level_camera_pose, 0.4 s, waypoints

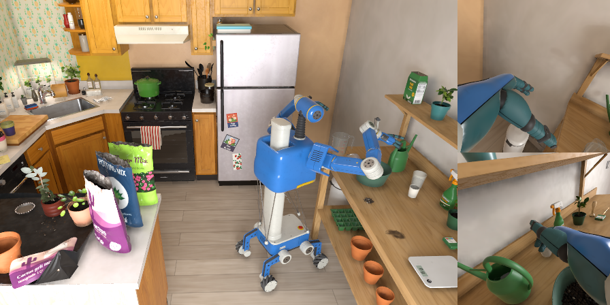R 1043 932 1819, 63 60 49, 56 9 -83, 0, tips 64 95 79, 23 80 105, 5 84 111. L 738 914 2322, 71 53 -46, -57 6 -82, 96, tips 15 12 123, 21 -106 124, 4 -106 125. Base. Camera 1150, 0 48 88, 100 0 0
R761733705563560549556509417000t500500500i500500500m500500500 L685728831571553454443506418096t500500500i500500500m500500500 B500500500

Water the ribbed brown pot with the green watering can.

R765735708560568543554504416000t499501501m500501500
